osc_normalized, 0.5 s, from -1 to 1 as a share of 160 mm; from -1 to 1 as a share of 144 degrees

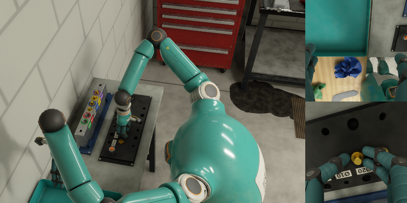R 410 -137 26, 0 3 -100, 14 99 3, 20, tips 0 -19 145, 12 18 147, -12 18 147. L 469 257 335, 0 0 -100, 0 -100 0, 126, tips 0 75 145, 12 -74 147, -12 -74 147. Base. Camera 42 757 1305, 17 -65 -74, -97 -24 -1

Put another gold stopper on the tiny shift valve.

[0.000, 0.000, 0.000, 0.000, 0.000, 0.000, 1.00, 0.000, 0.073, -0.012, 0.000, 0.000, 0.000, 0.000, -0.070, -0.016, 0.000, 0.000, 0.000, 0.000, 0.000, 0.000, -1.00, 0.000, 0.000, 0.000, 0.000, 0.000, 0.000, 0.000, 0.000, 0.000, 0.000, 0.000, 0.000]
